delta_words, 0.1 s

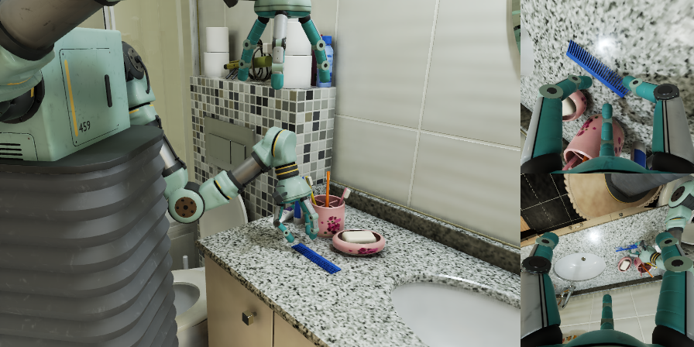R 35 48 638, 0 100 0, 13 0 99, 142, tips 0 -82 147, 71 41 147, -71 41 147. L 113 457 865, 27 92 -29, -96 24 -11, 52, tips 0 34 147, 29 -17 146, -29 -17 147. Camera 506, 0 32 95, 100 -1 0

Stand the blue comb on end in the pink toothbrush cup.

R right 0 tipaway 0 L left 2 down 7 away 5 tipnear 3 cw 1 tipleft 2 open 1t500500500i500500501m500500500
